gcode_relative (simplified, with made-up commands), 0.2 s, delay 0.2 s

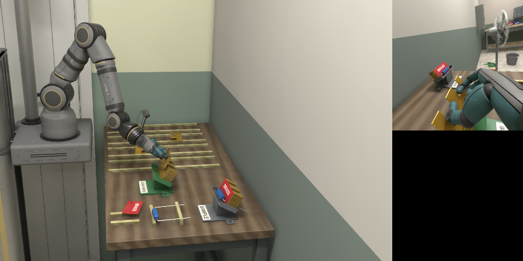R 436 -282 970, 83 -2 -56, -2 -100 1, 10, tips 13 23 91, 15 54 92, 5 38 52. Base. Camera 230 -1742 1626, 19 92 -36, 98 -19 3

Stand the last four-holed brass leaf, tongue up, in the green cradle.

G91 G1 X-3.6 Y-0.6 Z-13.1 A1.2 B0.6 C-0.4 S0.0
